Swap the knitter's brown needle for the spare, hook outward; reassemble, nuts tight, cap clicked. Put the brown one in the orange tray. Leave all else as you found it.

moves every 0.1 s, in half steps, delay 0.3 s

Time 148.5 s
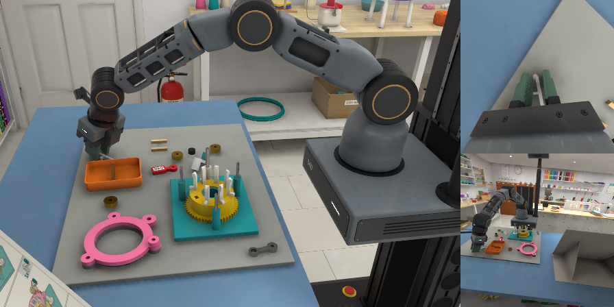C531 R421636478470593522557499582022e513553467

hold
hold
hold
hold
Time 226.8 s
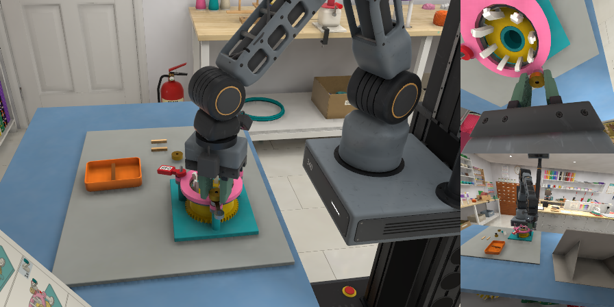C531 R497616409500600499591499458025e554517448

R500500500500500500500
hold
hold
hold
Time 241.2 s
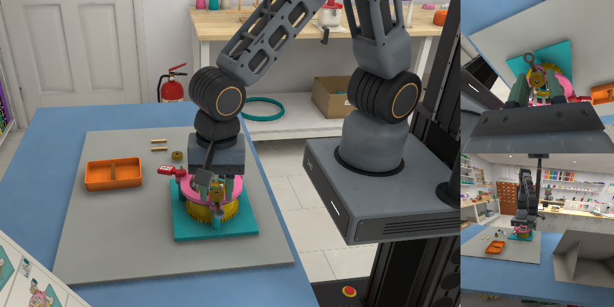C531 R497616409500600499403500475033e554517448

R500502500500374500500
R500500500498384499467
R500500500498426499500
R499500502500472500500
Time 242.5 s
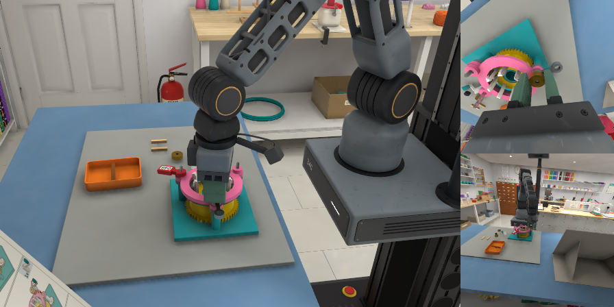C531 R497616409500600500480500402026e554517448

R500500500502616501500
R500500500500616500500
R500500500500616500500
R500500500500614500500
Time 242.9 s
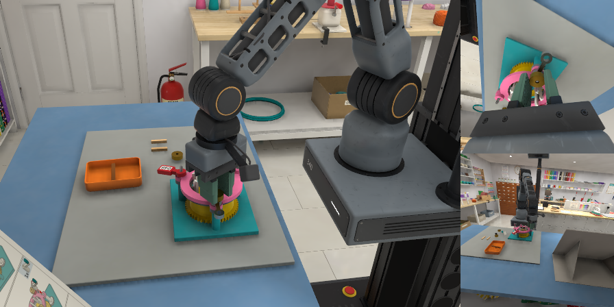C531 R497616410500600500414500449025e554517447

R500500500502616501500
R500500500502616501500
R500500500502616501500
R500498500500616500500
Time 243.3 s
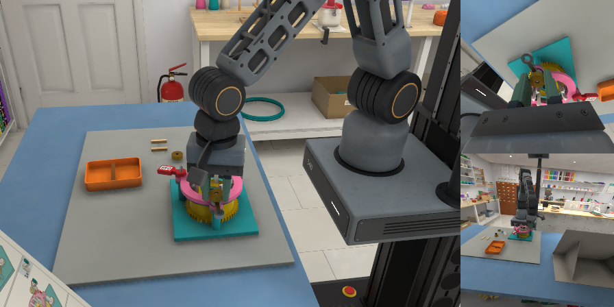C531 R497616410500600500404500529025e554517447

R500498500502616501500
R500498500502614501500
R500498500502614501500
R500498500502616501500
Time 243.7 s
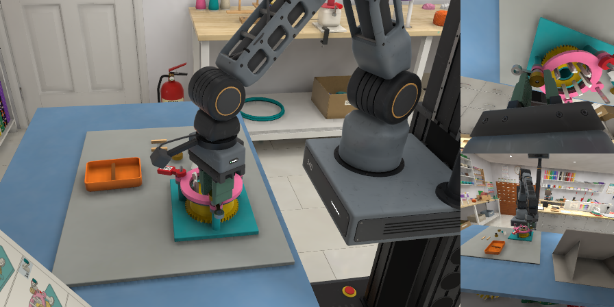C531 R497616409500600499458501591025e554517448

R499498502502616501500
R499498502502610501500
R499498502502584501500
R499498502502558501500
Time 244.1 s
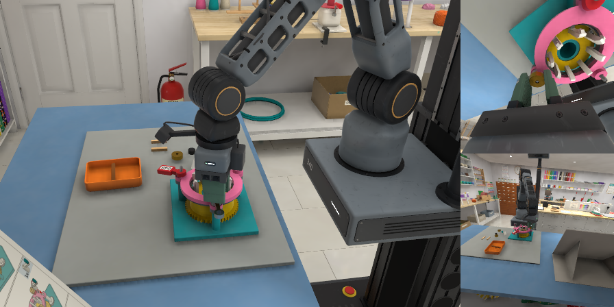C531 R497616409500600499539501592025e554517448

R499498502502544501500
R499498502502542501500
R499498502502540501500
R499498502500540500500
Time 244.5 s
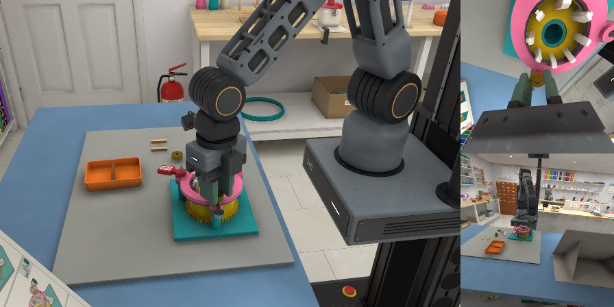C531 R497616409500600499578500563025e554517448

R499498502500540500500
R499498502500542500500
R499498502500542500500
R499498502500540500500
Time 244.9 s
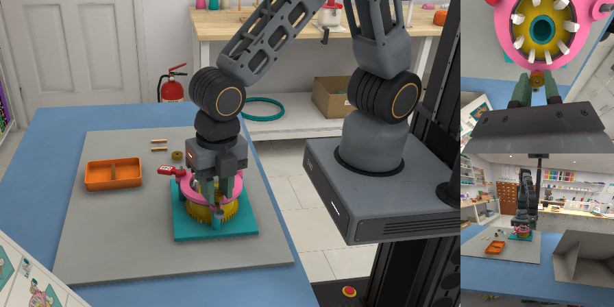C531 R497616409500600499592500538025e554517448

R499498502500530500500
R500500500500500500500
hold
hold
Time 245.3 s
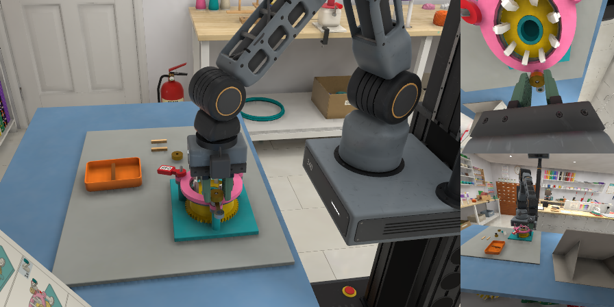C531 R497616409500600499599500513025e554517448

hold
hold
R500500500500498500510
R500500500500498500508
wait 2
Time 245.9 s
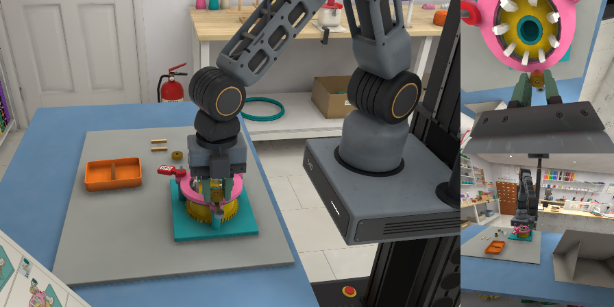C531 R497616409500600499599500517025e554517448

hold
hold
hold
hold
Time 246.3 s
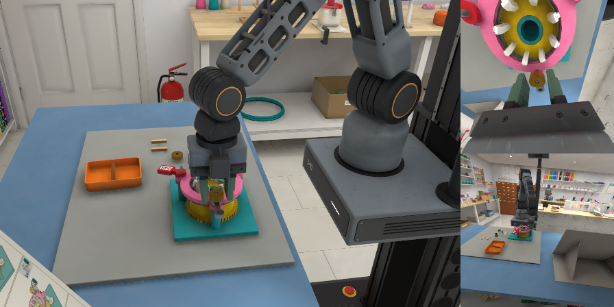C531 R497616409500600499598500517033e554517447

R499490502
R499478504500498500505
R495448515500486500500
R488428530500470500500
R478438552500448500500
R472468571500430500500
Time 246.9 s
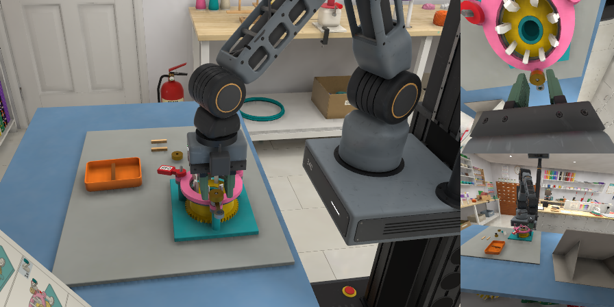C531 R497613410500600499598500519033e556516449

R466494581500420500500
R467510584500418500500
R468524582500418500500
R468530582500418500500
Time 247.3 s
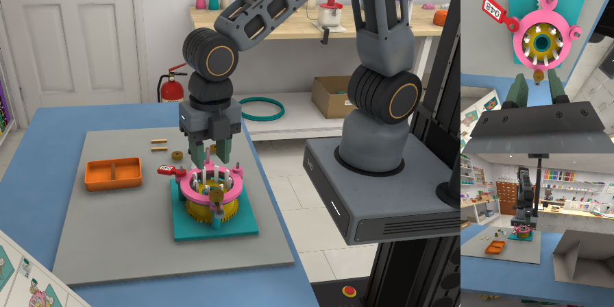C531 R492603422500600499582501557038e559514456

R468532582500418500500
R468534580502420501500
R468536580502420501500
R467536579500418500500
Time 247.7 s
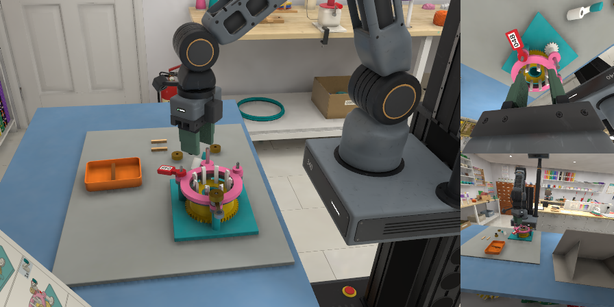C531 R485607437500600498544501590038e556515458

R467536579499418502500
R469538578499420502500
R469544578500422500500
R470550574500426500500
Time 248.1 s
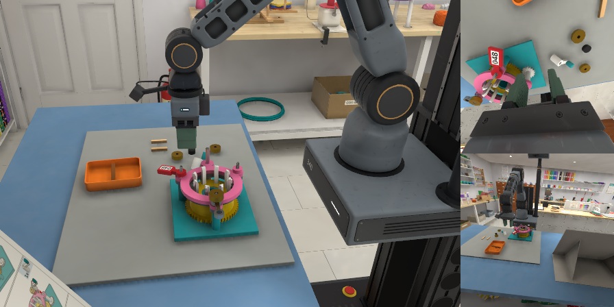C531 R479614454500600499487501599038e549518463

R476554557501440503500
R485552539501458503500
R491538520502478501500
R497520508500492500500
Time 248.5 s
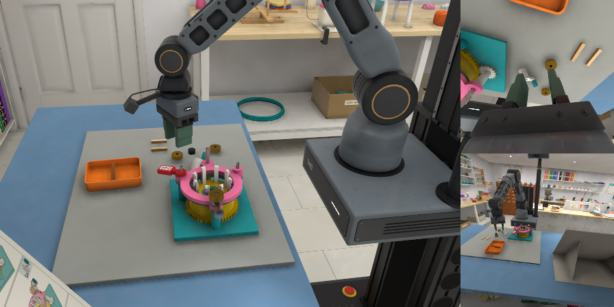C531 R471624472501600499432502573038e538524469

R500506500
hold
hold
R503510499502502501500
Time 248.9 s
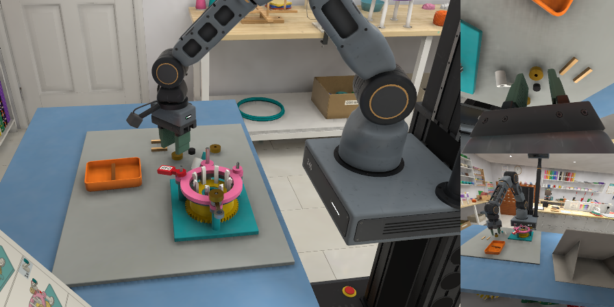C531 R470631476500600499422501563038e534527471

R506520500
R506526500
R502524501
R500514500
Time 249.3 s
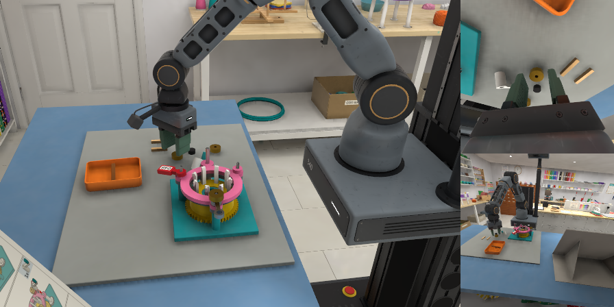C531 R470633476500600500423500563038e534527471

hold
R500500500
R500500500500500500462
hold
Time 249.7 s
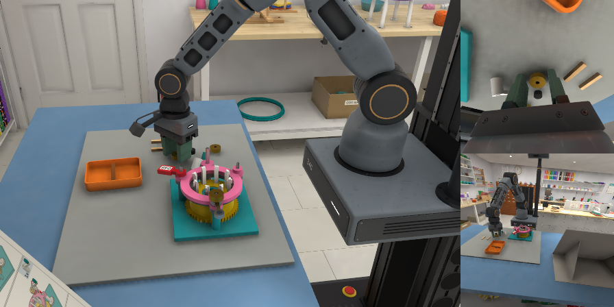C531 R471636476500600500423500563038e532529471

hold
hold
hold
hold
hold
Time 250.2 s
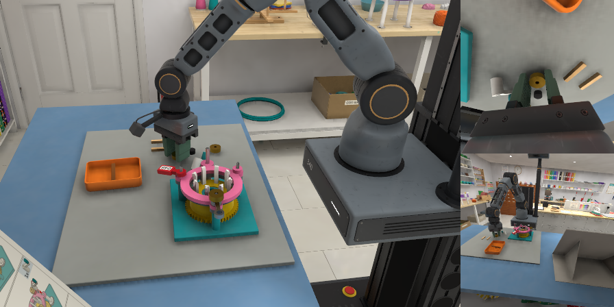C531 R471637476500600500423500563027e532529471

hold
R500496500
R501486498500498500500
R503466486500478500500
R506446470500454500500
R509444456500434500500
R510452446500420500500
R509462442501412498500
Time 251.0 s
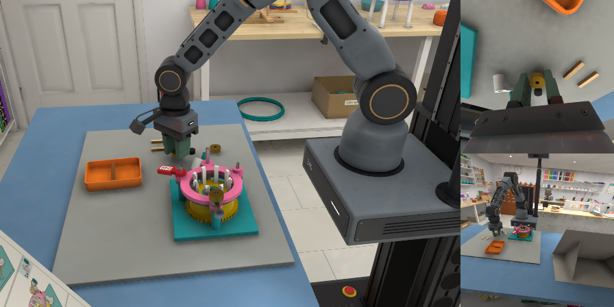C531 R471632474500600500416500555027e536526469

R509466442501410498500
R511470443498410499500
R511472443498408499500
R510472440498408499500
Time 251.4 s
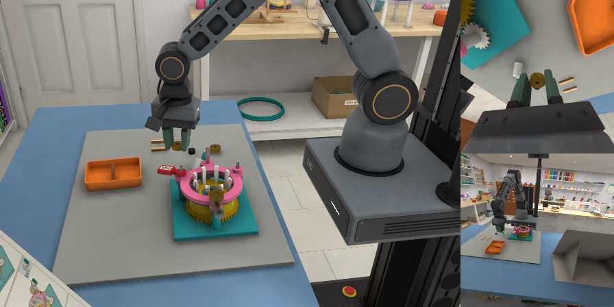C531 R473623464500600500400500508027e540522466

R510472440498408499500
R510474440498410499500
R511476443500410500500
R511480443500408500500
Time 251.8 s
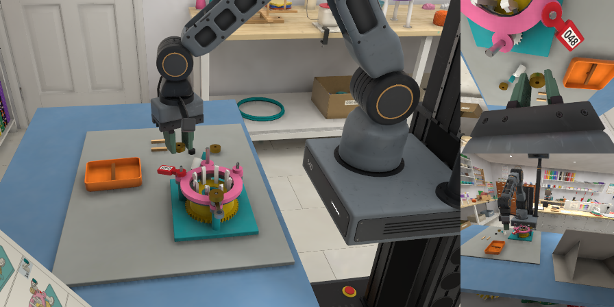C531 R475616450500600500422500438027e546519460

R511482443500412500500
R508492452498426499500
R506502464498444499500
R502508482498468499500
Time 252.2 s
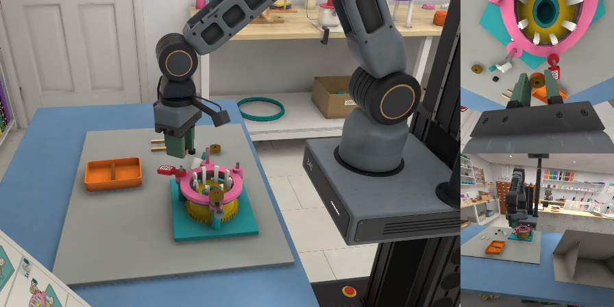C531 R478612439500600500468500405027e548518457

R500506494
R500504500
hold
hold
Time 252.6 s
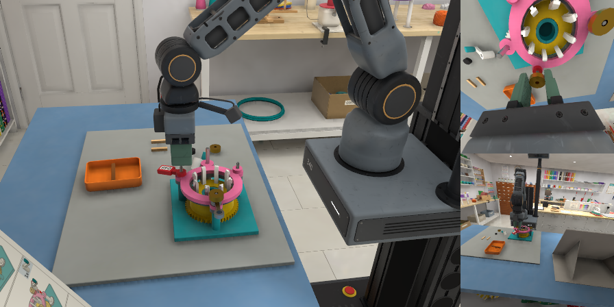C531 R479612431500600500510500400027e548519455

hold
R500502500
R500504500
R500508500503502499500
R499510502
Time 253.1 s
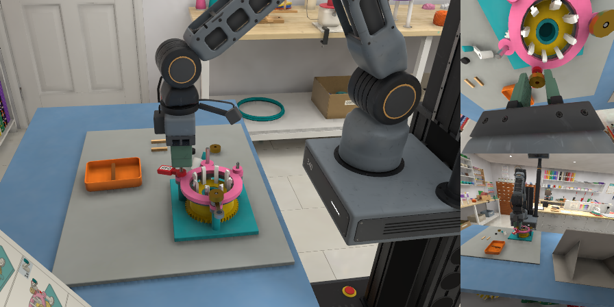C531 R479612431500600499510499401027e548519455

R498510499500500500500
R498512499
R498500499500500500500
hold
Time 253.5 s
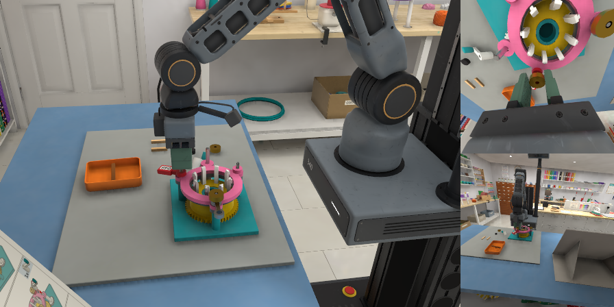C531 R479613431500600500509500400027e547519454

hold
hold
hold
hold
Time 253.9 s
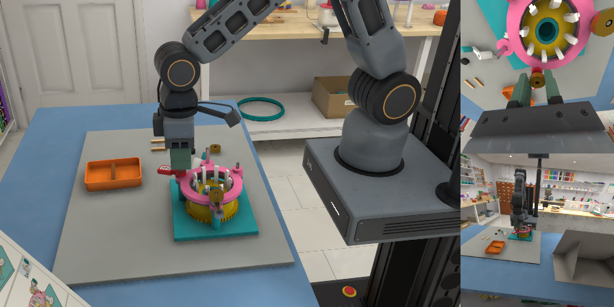C531 R479613431500600500509500400027e547519454

hold
hold
R502502501
hold
hold
R500502500
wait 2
R501502498
R503502499
R502504501
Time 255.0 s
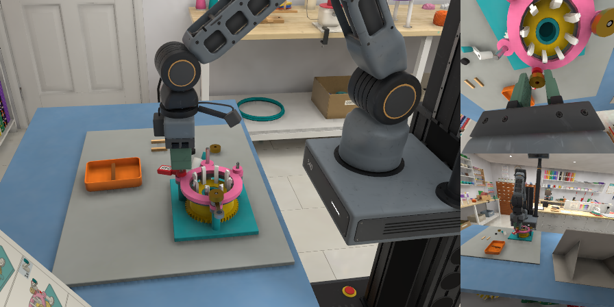C531 R479613431500600500509500400027e547519454

R502506501
R502510501
R501514498
R501512498
hold
R500500500500500500500
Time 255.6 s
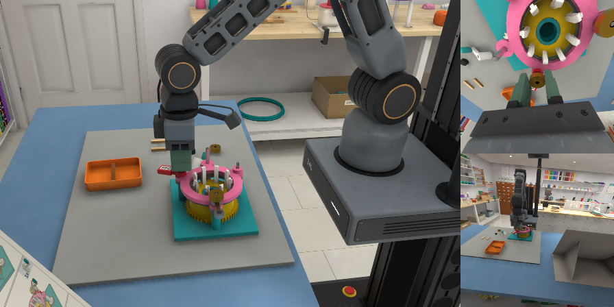C531 R479615432500600500509500400027e546520454

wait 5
R503500499500500500510
R503500499500500500509
hold
hold
hold
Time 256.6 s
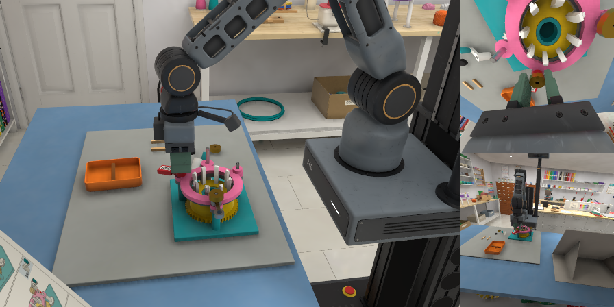C531 R479616432500600501509501400027e546520454

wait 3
R498502499
hold
hold
R500500500500500500464
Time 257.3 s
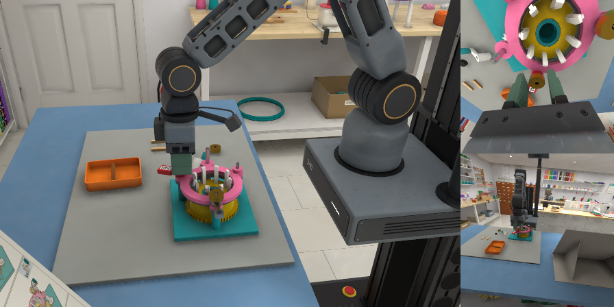C531 R479616431500600501509501400036e546520454

hold
hold
hold
hold
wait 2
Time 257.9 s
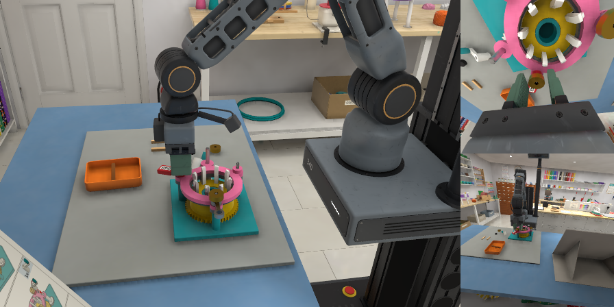C531 R479616431500600501509501400033e546520454

hold
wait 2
R500500500500548500500
R500500500500598500500
R500500500499622502500
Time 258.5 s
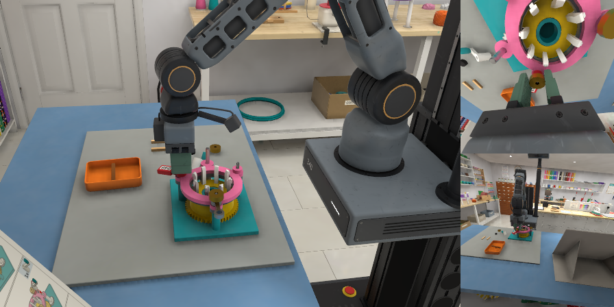C531 R479616432500600501509501400027e546520454

R500500500501626503500
R500500500502626501500
R500500500500624500500
R500500500499624502500
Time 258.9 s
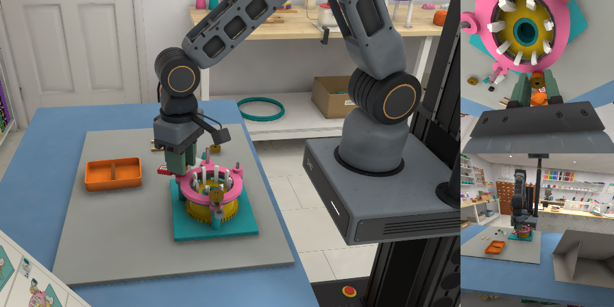C531 R479616431500600500436500423027e546520454

R500500500502624501500
R502500501502624501500
R502500501501624503500
R502500501501626503500
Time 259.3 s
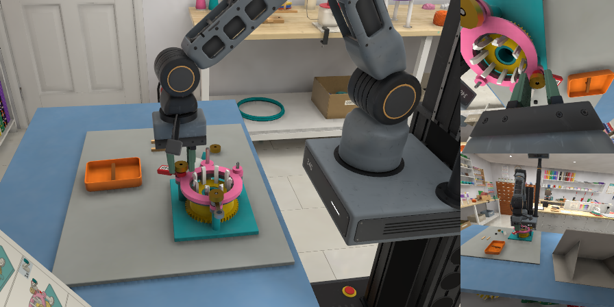C531 R478616431500600500400500491027e546520454

R502500501502626501500
R502500501502624501500
R502500501502624501500
R503500499502626501500
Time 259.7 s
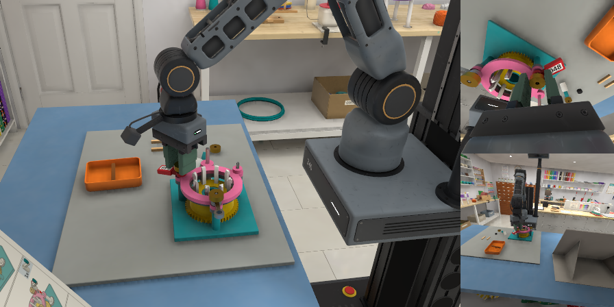C531 R478616431500600500431500572027e546520454

R504500499502626501500
R503500499502624501500
R503500499502624501500
R503500499502624501500
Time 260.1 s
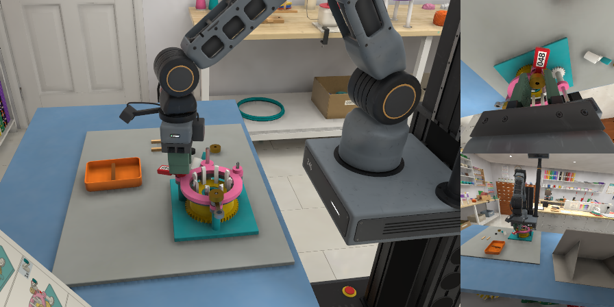C531 R478616432500600500525500597027e546520454

R503500499502626501500
R503500497502624501500
R503500497500624500500
R503500497500624500500
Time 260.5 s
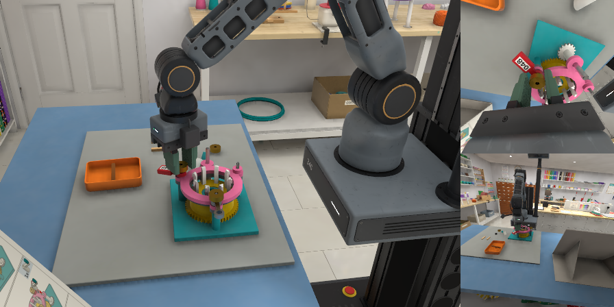C531 R478616432499600500586500551027e546520454

R501500496500626500500
R501500498500624500500
R501500498501616503510
R501500498502576501507
